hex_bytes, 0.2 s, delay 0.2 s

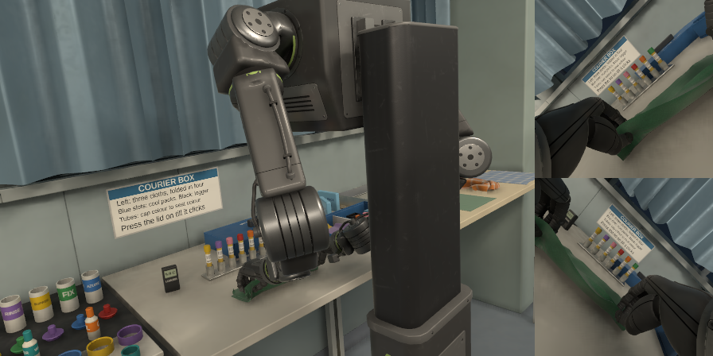R 76 448 1017, -29 90 34, -59 -44 67, 0, tips 15 38 101, 17 51 105, 3 49 104, -11 45 103, -23 47 92. L -79 448 914, -29 90 34, 58 44 -68, 0, tips 14 -37 102, 18 -50 106, 4 -47 105, -11 -44 103, -23 -46 92. Base. Camera 473, -2 19 98, 99 10 0

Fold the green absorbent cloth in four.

8097D67E7800800800CFE7F379A81C80083680E7FF81D80E80081E80080182280080283E7E1800800800D128098118058057D88088037DA8018007E57FF80D7F1800800800800
